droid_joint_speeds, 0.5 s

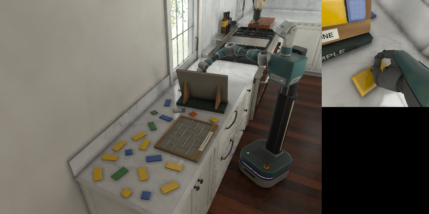R joints 75 87 -88 91 -97 41 -145, 522 -479 17, 4 26 -97, 92 -38 -6, 0, tips 33 78 94, 28 110 121, 5 41 64, -10 37 59, -22 38 55. Torso joints 713. Base. Camera 1672 1039 1110, -39 -74 -55, -86 50 -6

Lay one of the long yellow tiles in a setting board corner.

[-0.04, 0.10, -0.01, 0.01, 0.11, -0.06, -0.14, 1.00, 0.000, 0.000, 0.000, 0.000, 0.000, 0.000, 0.000, 0.000, 0.000, 0.000, 0.000, 0.000, 0.000, 0.000, 0.000, 0.000, 0.000, 0.000, 0.000]
